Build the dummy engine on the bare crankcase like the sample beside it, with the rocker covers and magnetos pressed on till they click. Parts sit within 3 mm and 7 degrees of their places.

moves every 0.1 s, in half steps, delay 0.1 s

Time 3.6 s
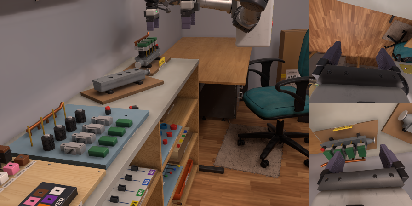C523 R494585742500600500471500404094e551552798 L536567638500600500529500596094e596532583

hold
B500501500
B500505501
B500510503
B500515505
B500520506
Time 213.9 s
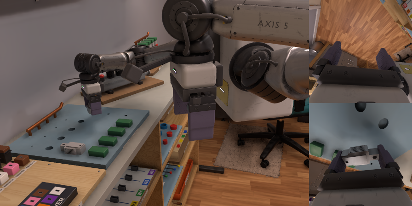C523 R435627546500600500461500592082e479595614 L513567378500600500484500599094e591532355

R511486558500536500500
R511484558500536500500
R509484558500538500500
R509486558502538500500
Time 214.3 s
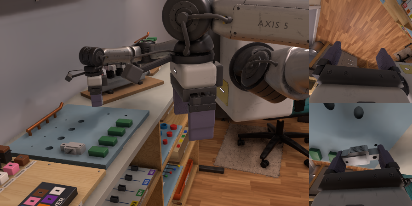C523 R437623559500600499489501599082e487591623 L513567378500600500484500599094e591532355

R511486558502538500500
R511484558500536500500
R511484558500536500500
R509484558500538500500
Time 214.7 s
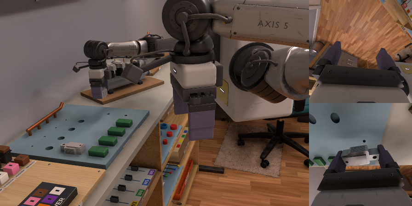C523 R440620572500600500518500598082e495587630 L513567378500600500484500599094e591532355

R511486558500538500500
R511486558500538500500
R511484558500538500500
R509484558500536500500
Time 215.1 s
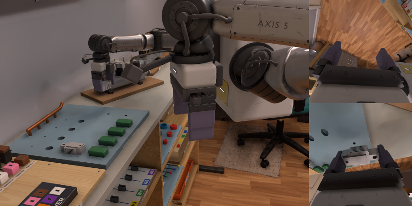C523 R442617584499600500546500589082e504581637 L513567378500600500484500599094e591532355

R509484558500536500500
R511486556500538500500
R511486558500538500500
R511486558500538500500
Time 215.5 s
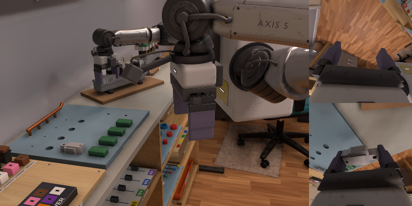C523 R444613597499600500569500572082e513575641 L513567378500600500484500599094e591532355

R511484558500538500500
R509484558500538500500
R509484558500536500500
R511484558500536500500
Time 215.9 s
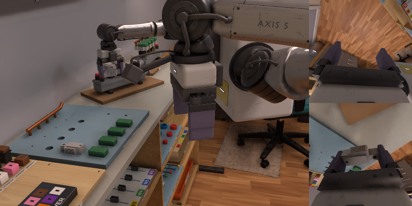C523 R446610610499600500587501549082e521569644 L513567378500600500484500599094e591532355

R511486556500538500500
R511486558500538500500
R511484558500538498500
R511484558502538498500
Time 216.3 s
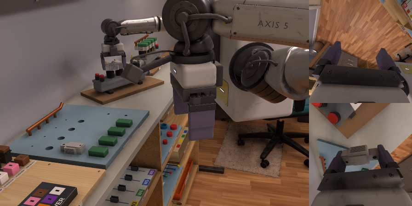C523 R449607623499600500597501523082e527563646 L513567378500600500484500599094e591532355

R509486558502536500500
R511486558500536500500
R511484558500538500500
R509484558500538500500
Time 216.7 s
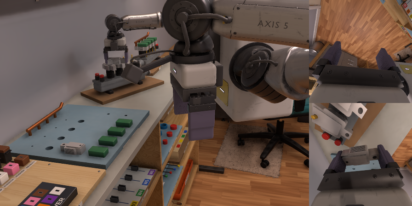C523 R451604635500600500600500494082e532560647 L513567378500600500484500599094e591532355

R509484556500538500500
R511486556502538500500
R511488558502536500500
R511490560500536500500
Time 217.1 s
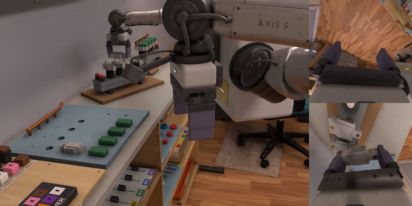C523 R453600648500600500594500465082e535557647 L513567378500600500484500599094e591532355

R511492558500538500500e506502501
R509496554500536500500
R508502547500532500500
R506508535502526500500
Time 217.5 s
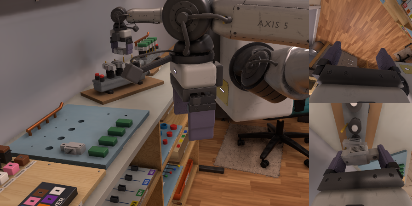C523 R455599661500600500580500441082e536557647 L513567378500600500484500599094e591532355

R503512521502522500500
R503514510500516500500
R501512504500510500500
hold
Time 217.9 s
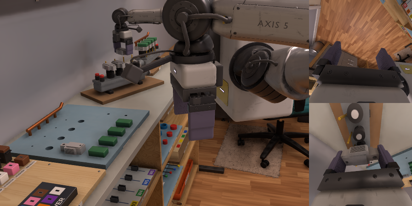C523 R456601666500600500569500428082e536557647 L513567378500600500484500599094e591532355

hold
R500500500
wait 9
R502500502
R503504504
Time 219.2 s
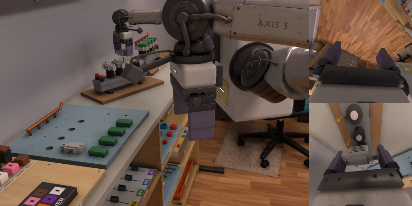C523 R456602666500600501568500427082e536557647 L513567378500600500484500599094e591532355

R505506505
R507506505
R507506507
R507506507
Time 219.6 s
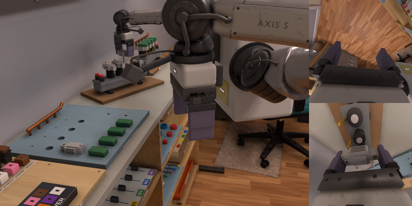C523 R458603667500600501568500427082e537556647 L513567378500600500484500599094e591532355

R507506505
R507506505500502500500
R505506505
R505508505
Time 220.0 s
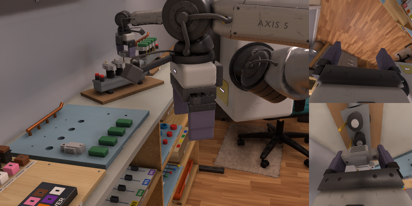C523 R459605669500600501567500426082e538555647 L513567378500600500484500599094e591532355

R503510504
R502510502
R500510500
R500510500
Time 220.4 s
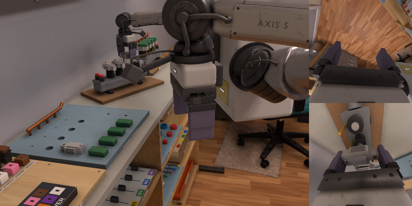C523 R460607669500600501567500426082e538555647 L513567378500600500484500599094e591532355

R500512500
R500512500
R500510500
R500510500
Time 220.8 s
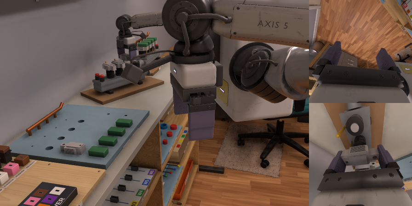C523 R460610669500600501567500426082e538555647 L513567378500600500484500599094e591532355

R500510500
R500510500
R500512500
R500512500
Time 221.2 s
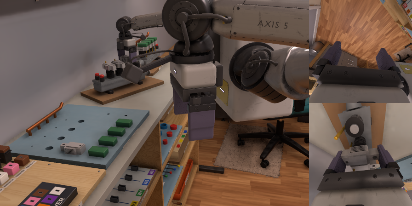C523 R460612669500600501567500426082e538555647 L513567378500600500484500599094e591532355

R500510500
R500510500
R500510500
R500510500
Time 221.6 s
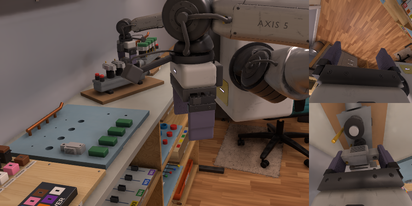C523 R460615669500600501567500426082e538556647 L513567378500600500484500599094e591532355

R500508500
hold
hold
R500500500
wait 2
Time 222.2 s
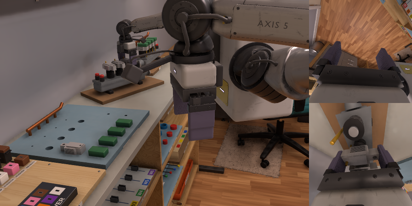C523 R460616669500600501567500426082e537556647 L513567378500600500484500599094e591532355

hold
R500500500500500500512
hold
hold
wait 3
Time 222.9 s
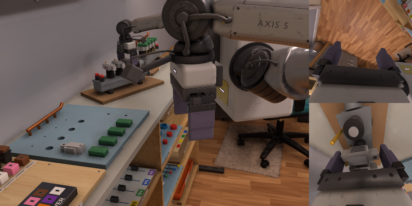C523 R460616669500600501567500426094e537556647 L513567378500600500484500599094e591532355

R500496500
R500486500
R500472500500498500500
R500460500500492500500
R499456496500484500500
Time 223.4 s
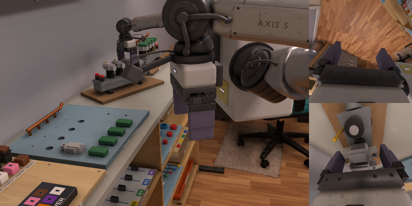C523 R460612669500600501568500426094e538555647 L513567378500600500484500599094e591532355

R498460486500476500500
R494470471500468500500
R490486452500464500500
R487498440498464500500
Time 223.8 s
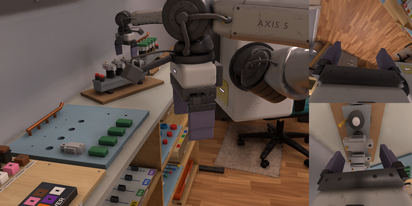C523 R459604666500600501579501439094e539554647 L513567378500600500484500599094e591532355

R486502436498462500500
R486504438500462500500
R486504438500464500500
R486504436500464500500
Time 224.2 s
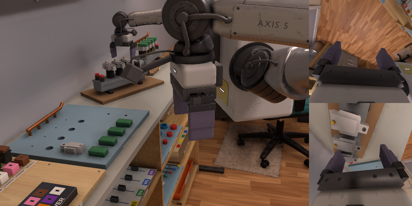C523 R456604652500600500593500464094e538554647 L513567378500600500484500599094e591532355

R486506436500464500500
R488508438498464500500
R488508438498462500500
R486508438500462500500
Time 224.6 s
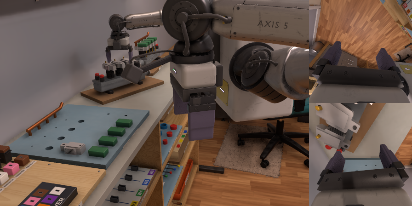C523 R453605638500600500600500491094e535557647 L513567378500600500484500599094e591532355

R486510436500464500500
R486510438500464500500
R488508438500464500500
R488510438500464500500
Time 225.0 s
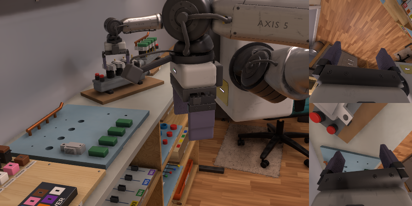C523 R450607624500600500598500520094e529561646 L513567378500600500484500599094e591532355

R486510438498462500500
R486512438498462500500
R486512438500464500500
R488512436500464500500
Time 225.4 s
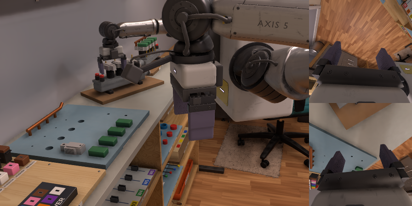C523 R448609611500600500588500547094e522568645 L513567378500600500484500599094e591532355

R486512436500464500500
R486512438500464500500e456528482
R486512438500462500500
R488512438500462500500
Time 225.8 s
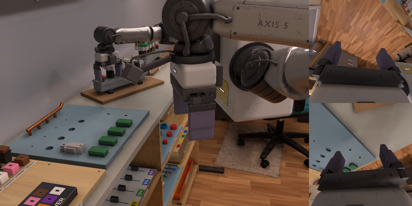C523 R444612595500600500569500572094e510577640 L513567378500600500484500599094e591532355

R488512438500464500500
R488512438500464500500
R486512438498464500500
R486514438500464500500
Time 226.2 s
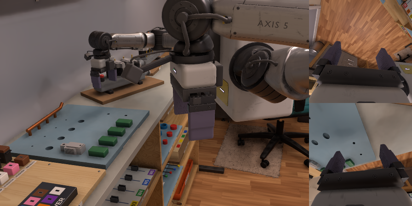C523 R442615583500600500549500587094e503582636 L513567378500600500484500599094e591532355

R488512438500462500500
R488512438500462500500
R486512438500464500500
R486512438500464500500
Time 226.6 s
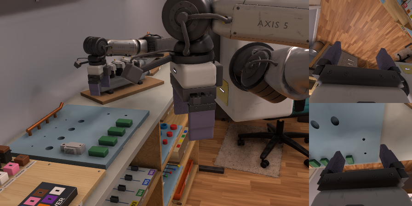C523 R439617569500600500523500597094e493588628 L513567378500600500484500599094e591532355

R486512438500464500500
R488512438500464500500e461510461
R488512438498464500500e460496463
R488512438498462500500e462496463
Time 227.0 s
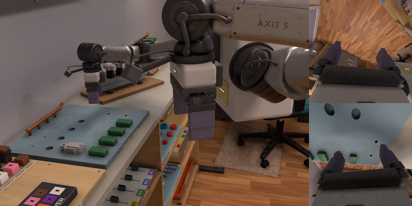C523 R436620555500600500495500600094e483592619 L513567378500600500484500599094e591532355

R486512438500462500500e461502457
R486512438500464500500e464510453
R488512438500464500500
R488510438500464500500
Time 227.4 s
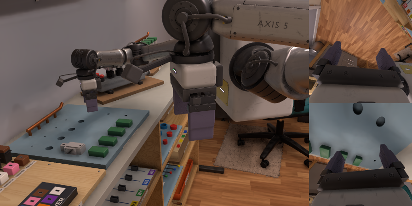C523 R433623541501600500467500594094e475592610 L513567378500600500484500599094e591532355

R486510438500464502500
R486512438500464502500
R488512438500462500500
R488512438500462500500
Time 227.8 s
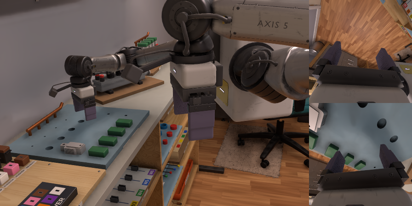C523 R430625528500600500442500581094e468594598 L513567378500600500484500599094e591532355

R486512438500464500500
R488512438500464500500
R488512438498464500500
R487512440498464500500
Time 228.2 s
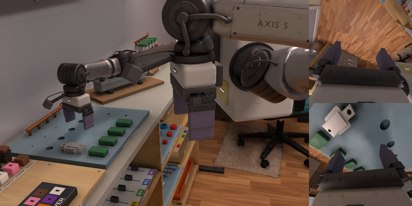C523 R428628514500600501421500562094e463595586 L513567378500600500484500599094e591532355

R487510442500466500500
R488508448500470502500
R491508459500476502500
R494506471500482500500
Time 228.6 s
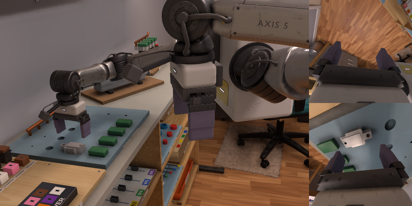C523 R425630501500600500408500539094e459595575 L513567378500600500484500599094e591532355

R497504479500488500500
R498502488500494500500
hold
hold
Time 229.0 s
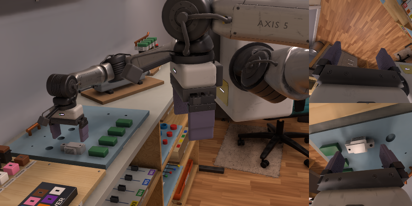C523 R424631496500600501405500530094e458594570 L513567378500600500484500599094e591532355

hold
hold
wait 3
R500514500
R500528500500498500500
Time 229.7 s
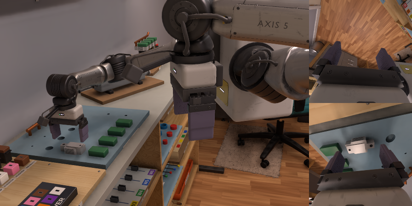C523 R424632496500600500405500530094e458594570 L513567378500600500484500599094e591532355

R502540500
R502544500
R500538500
R500526500
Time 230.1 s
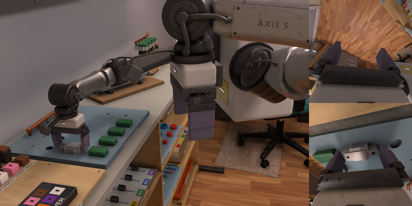C523 R424640496500600501404500529094e459598570 L513567378500600500484500599094e591532355

R500512500
hold
hold
R500500500498500500460
R500500500498500500460
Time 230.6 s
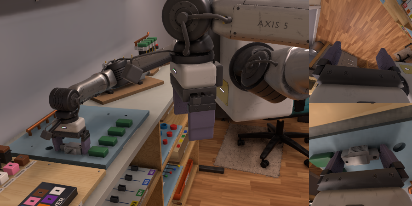C523 R424643496500600501404500529094e460599569 L513567378500600500484500599094e591532355

R500500500500500500460
hold
R500500500500500500460
R500500500500500500490
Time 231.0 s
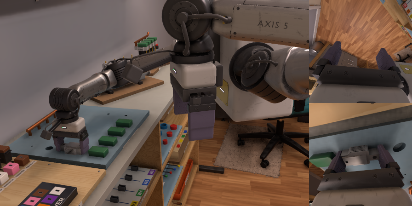C523 R424643496500600500404500529082e460600570 L513567378500600500484500599094e591532355

R500498500500502500490
R500490500500504500490
R500480502500506500500
R501476510500512500500
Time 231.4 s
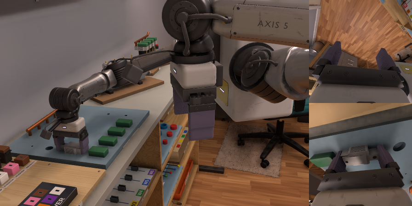C523 R424642496500600500405500530082e460599570 L513567378500600500484500599094e591532355

R503478521500520500500
R510482535500526500500
R514484550500530500500
R515486560500534500500
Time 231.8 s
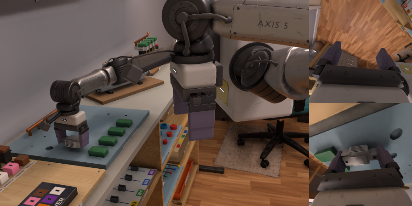C523 R425637501500600500410500543082e460598574 L513567378500600500484500599094e591532355

R514486562500536498500
R514484562500536498500
R514484562500536500500
R516484563500536500500
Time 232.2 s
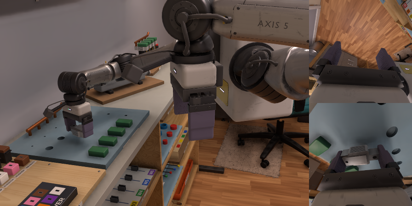C523 R428634514500600500425500566082e464598587 L513567378500600500484500599094e591532355

R516486563500536500500
R514486562500536498500
R514484562500536498500
R514484562502536500500
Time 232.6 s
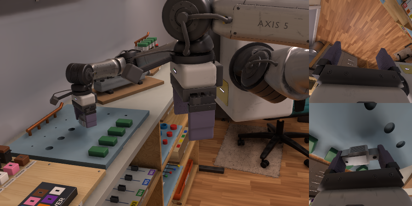C523 R432631528500600499446501584082e470597599 L513567378500600500484500599094e591532355

R516486563502536500500
R517486561500536500500
R514484562500536500500
R514484562500536500500
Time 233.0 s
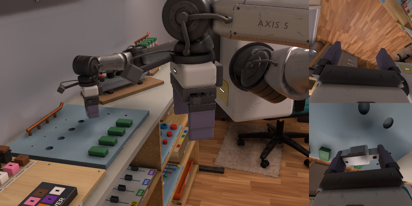C523 R435627542500600500471500596082e477594611 L513567378500600500484500599094e591532355

R514484562500538498500
R514484562500536498500
R514484562500536500500
R516484563500536500500
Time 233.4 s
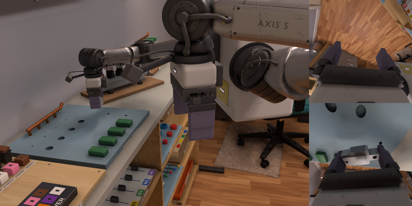C523 R438624555500600500499500600082e485591621 L513567378500600500484500599094e591532355

R516486563500536500500
R515484560500536500500
R514484562500536500500
R514484562500536500500
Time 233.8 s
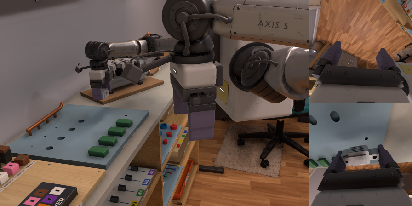C523 R441620569500600500527500596082e495586630 L513567378500600500484500599094e591532355

R514484562500536500500
R514484562500536500500
R514486562500536498500
R516486563500536498500
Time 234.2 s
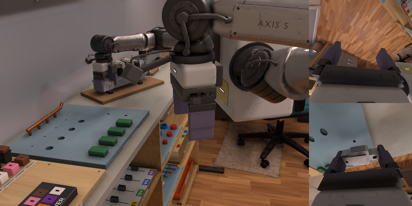C523 R445617583500600500552501585082e505580638 L513567378500600500484500599094e591532355

R514484562502536500500
R514484562502536500500
R516484563500536500500
R516484563500536500500
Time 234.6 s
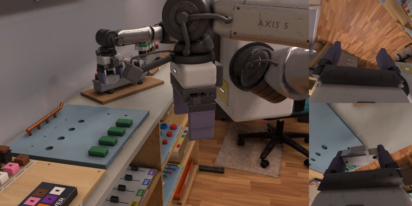C523 R448614597500600500574500568082e515573642 L513567378500600500484500599094e591532355

R514484562500536500500
R514484562500536500500
R516484563500536500500
R516486563500536500500
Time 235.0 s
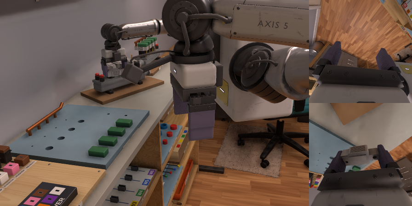C523 R451610611500600500589500545082e525565646 L513567378500600500484500599094e591532355

R514486562500536500500
R514486564502536500500
R514488562502536500500
R516490563500536500500
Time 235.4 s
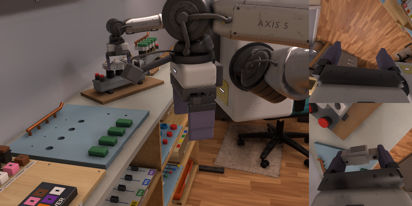C523 R455607625500600500598500518082e533559647 L513567378500600500484500599094e591532355

R516490563500536500500
R516492564500538500500
R514494564500536500500
R514494564500536500500e518494500
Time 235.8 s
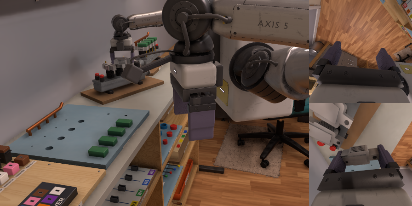C523 R458605639500600500599500490082e539554647 L513567378500600500484500599094e591532355

R516494563502536500500
R516494563502536500500
R516494564500536500500
R514494564500536500500
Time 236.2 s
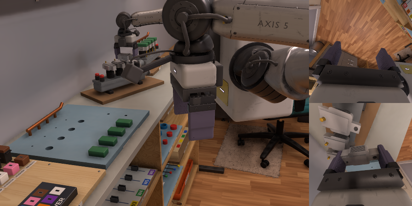C523 R461604653500600500593500463082e543552647 L513567378500600500484500599094e591532355

R514494562500536500500
R515494558500534500500
R513494554502530500500
R510496546502526500500
